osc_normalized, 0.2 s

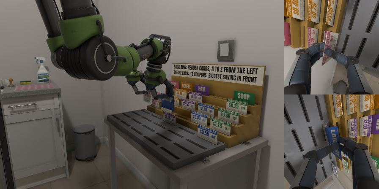R 519 5 125, 54 15 -83, 84 -9 53, 0, tips 0 9 135, 12 20 147, -12 20 146. L 566 236 102, 53 -15 -83, -85 -9 -52, 0, tips 0 -8 135, 12 -19 147, -12 -19 147. Base. Camera 23 -637 305, 50 84 -20, 86 -51 -1

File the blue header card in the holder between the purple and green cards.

[0.242, -0.097, 0.138, 0.003, -0.023, 0.001, 1.00, 0.000, 0.000, 0.000, 0.000, 0.000, 0.000, 0.000, 0.000, 0.000, 0.150, 0.006, 0.122, 0.000, -0.014, 0.000, 1.00, 0.000, 0.000, 0.000, 0.000, 0.000, 0.000, 0.000, 0.000, 0.000, 0.000, 0.000, 0.000]
